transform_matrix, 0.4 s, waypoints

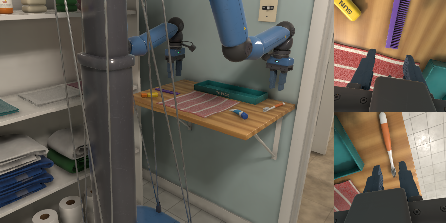R 557 -251 97, 0 0 -100, -14 -99 0, 30. L 419 190 97, 0 0 -100, 100 7 0, 49. Base. Camera -678 -745 447, 70 62 -35, 67 -74 1
right matrix: 0.990 -0.142 -0.002 0.557 -0.142 -0.990 0.000 -0.251 -0.002 0.001 -1.000 0.097; gripper: 0.030
left matrix: -0.070 0.998 0.002 0.419 0.998 0.070 -0.001 0.190 -0.001 0.002 -1.000 0.097; gripper: 0.049
base: 0.000 0.000 0.000

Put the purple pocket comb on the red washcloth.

right matrix: 0.990 -0.142 -0.002 0.558 -0.142 -0.990 0.000 -0.251 -0.002 0.001 -1.000 0.080
left matrix: -0.070 0.998 0.002 0.419 0.998 0.070 -0.001 0.190 -0.001 0.002 -1.000 0.080
